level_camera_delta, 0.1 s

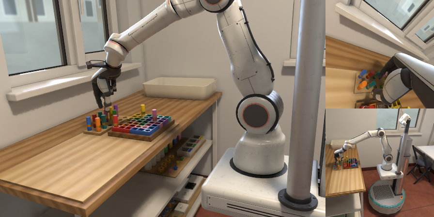R -270 302 1168, -3 100 5, -58 -6 81, 24, tips 21 34 176, 22 98 178, 9 62 104, -14 58 92, -31 56 82. Base. Camera 426, -1 27 96, 100 5 0

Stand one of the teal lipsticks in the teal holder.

R493508507501500501501t500500500i500500500m500500502r500499501l500500501 B500500500
